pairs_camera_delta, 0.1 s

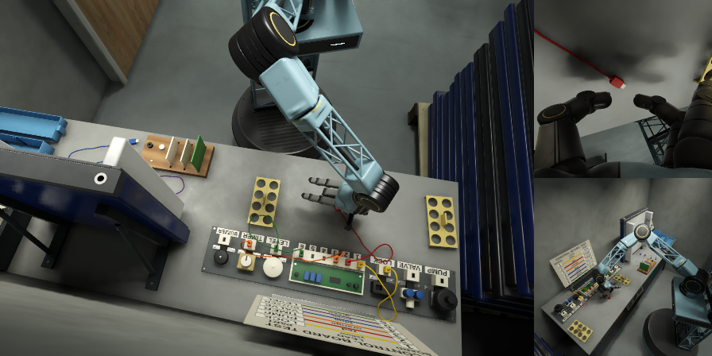R 251 85 1113, -14 17 97, -91 -41 -6, 33, tips 0 -30 158, 30 122 159, 0 27 160, -30 119 162. Base. Camera 1140, -3 -37 -93

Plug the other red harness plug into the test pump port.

position x=+0 y=+0 z=+0 rotation rx=+6.0 ry=-5.4 rz=-14.0 grip=-1 thumb thumb_x=+0 thumb_y=+1 thumb_z=+0 index index_x=+0 index_y=+3 index_z=-3 middle middle_x=+0 middle_y=+1 middle_z=+1 ring ring_x=+0 ring_y=+5 ring_z=-6 | base forward=+0 left=+0 turn_left=+0.0
